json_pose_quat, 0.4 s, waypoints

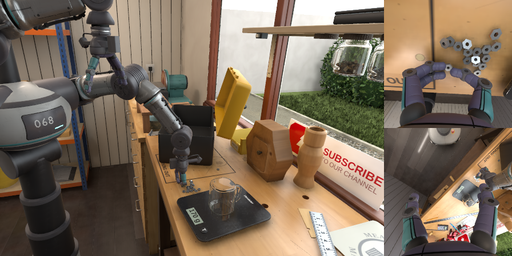R 325 23 357, 0 0 -100, 0 100 0, 83, tips 0 -50 96, 8 49 97, -8 49 97. L 400 226 0, 0 0 -100, 71 -70 0, 5, tips 0 8 84, 8 -8 85, -8 -7 85. Camera 722 -346 462, -42 83 -37, 89 46 3
{"right": {"position": [0.325, 0.023, 0.357], "rotation": [0.000, 0.001, -1.000, 0.000], "gripper": 0.083, "thumb": [0.000, -0.050, 0.096], "index": [0.008, 0.049, 0.097], "middle": [-0.008, 0.049, 0.097]}, "left": {"position": [0.400, 0.226, 0.000], "rotation": [0.000, 0.923, 0.384, 0.000], "gripper": 0.005, "thumb": [0.000, 0.008, 0.084], "index": [0.008, -0.008, 0.085], "middle": [-0.008, -0.007, 0.085]}}

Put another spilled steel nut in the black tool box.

{"left": {"position": [0.366, 0.304, 0.125], "gripper": 0.003, "thumb": [0.000, 0.007, 0.084], "index": [0.008, -0.006, 0.085], "middle": [-0.008, -0.007, 0.084]}}
